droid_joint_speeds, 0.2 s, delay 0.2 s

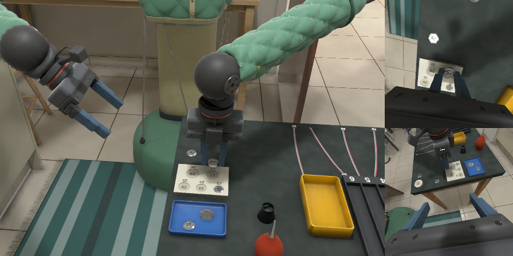R joints 80 36 -80 82 -64 62 -53, 907 -48 138, 1 70 -71, 100 0 0, 96. L joints 92 31 -102 79 94 -80 47, 917 172 45, 0 0 -100, 0 100 0, 26. Torso joints 581. Camera 1536 179 600, -79 -7 -61, -9 100 0

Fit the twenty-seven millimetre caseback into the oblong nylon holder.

[0.00, 0.00, 0.00, 0.00, 0.00, 0.00, 0.00, 0.13, -0.01, -0.03, 0.01, -0.07, 0.00, -0.01, -0.04, 0.79, 0.000]
